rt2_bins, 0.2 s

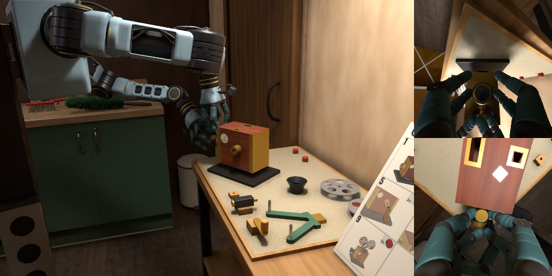R 495 -120 144, 8 -15 -99, -90 -43 0, 16, tips 19 -18 131, 19 15 131, -19 7 128, -19 -7 128. L 494 -88 84, 17 -75 -64, 97 23 0, 36, tips 19 26 131, 19 -26 131, -19 -26 132, -19 27 131. Base. Camera -81 -1028 456, 48 82 -31, 85 -52 -5

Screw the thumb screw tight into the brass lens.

0 127 128 128 128 128 132 250 128 127 129 128 129 129 128 130 129 128 126 129 128 128 128 128 128 128 172 128 128 128 128 128 128 128 128 128 128 128 128 128 128 128
